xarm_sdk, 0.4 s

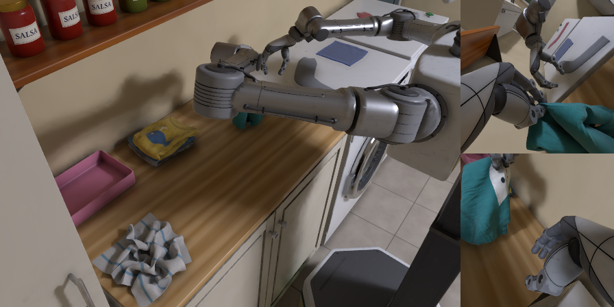R 690 -141 132, -3 17 -98, 78 62 9, 39, tips 14 23 134, 25 79 135, 7 79 135, -12 79 132. L 677 55 218, 37 -29 -88, -8 93 -34, 0, tips 19 -50 132, 27 -63 136, 5 -61 136, -12 -55 132. Base. Camera -101 976 915, 50 -55 -67, -74 -67 0
right.set_servo_cartesian([690.0, -141.3, 132.4, 175.0, -8.7, 129.2])
right.set_gripper_position(322)
right.move_thumb(14.1, 23.4, 134.0)
right.move_index(25.0, 78.9, 135.1)
right.move_middle(6.8, 78.8, 135.3)
right.move_ring(-11.6, 79.1, 131.6)
left.set_servo_cartesian([676.9, 54.8, 218.0, -158.7, 18.6, -167.8])
left.set_gripper_position(0)
left.move_thumb(18.7, -50.1, 131.5)
left.move_index(27.4, -62.7, 136.0)
left.move_middle(5.3, -60.9, 135.6)
left.move_ring(-11.6, -55.1, 131.7)
base.move(0.0, 0.0, 0.0)

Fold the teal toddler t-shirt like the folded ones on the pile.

right.set_servo_cartesian([687.9, -141.4, 132.9, 175.0, -8.2, 129.4])
right.set_gripper_position(323)
right.move_thumb(14.5, 23.5, 134.0)
right.move_index(25.0, 78.4, 135.0)
right.move_middle(6.8, 79.4, 135.3)
right.move_ring(-11.6, 79.4, 131.5)
left.set_servo_cartesian([676.9, 54.8, 218.1, -158.7, 18.6, -167.8])
left.move_thumb(21.9, -79.0, 115.2)
left.move_index(21.1, -39.6, 125.3)
left.move_middle(5.5, -49.6, 129.8)
left.move_ring(-11.6, -55.0, 131.7)
base.move(-0.1, -0.1, 0.0)
